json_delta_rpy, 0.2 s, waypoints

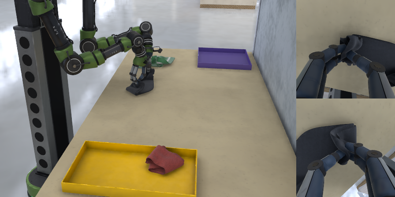R 383 131 861, -12 -24 -96, -43 -86 27, 0, tips 0 -7 145, 12 7 147, -12 7 148. L 371 317 859, 1 0 -100, 50 -87 0, 0, tips 0 8 144, 12 -6 146, -12 -6 147. Base. Camera 1097 -1425 1571, -35 83 -43, 92 38 0

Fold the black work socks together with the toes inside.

{"right": {"position": {"x": 7.8, "y": 11.1, "z": -20.1}, "rotation": {"roll": -3.6, "pitch": 1.5, "yaw": 0.2}, "thumb": {"thumb_x": 0.0, "thumb_y": 22.6, "thumb_z": -12.3}, "index": {"index_x": 0.0, "index_y": -19.2, "index_z": -9.5}, "middle": {"middle_x": 0.0, "middle_y": -20.4, "middle_z": -10.4}}, "left": {"position": {"x": -1.2, "y": 0.5, "z": -1.2}, "thumb": {"thumb_x": 0.0, "thumb_y": -19.8, "thumb_z": -10.6}, "index": {"index_x": 0.0, "index_y": 16.6, "index_z": -8.7}, "middle": {"middle_x": 0.0, "middle_y": 19.2, "middle_z": -9.9}}, "base": {"forward": 0.0, "left": 0.1, "turn_left": 0.0}}
